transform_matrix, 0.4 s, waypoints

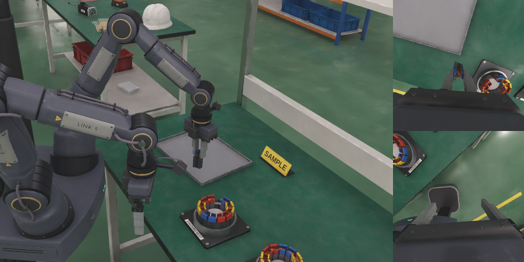R 361 -261 266, 0 0 -100, 0 -100 0, 110. L 481 186 152, -1 1 -100, 77 -63 -1, 23. Base. Camera 501 -1064 980, -2 86 -51, 100 5 4
right matrix: 1.000 0.000 -0.002 0.361 0.000 -1.000 0.000 -0.261 -0.002 0.000 -1.000 0.266; gripper: 0.110
left matrix: 0.632 0.775 -0.005 0.481 0.775 -0.632 0.006 0.186 0.001 -0.008 -1.000 0.152; gripper: 0.023
base: 0.000 0.000 0.000

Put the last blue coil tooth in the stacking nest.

right matrix: 1.000 0.000 -0.003 0.361 0.000 -1.000 0.000 -0.261 -0.003 0.000 -1.000 0.266
left matrix: 0.969 0.248 -0.002 0.526 0.248 -0.969 0.003 0.111 -0.001 -0.003 -1.000 0.153; gripper: 0.000
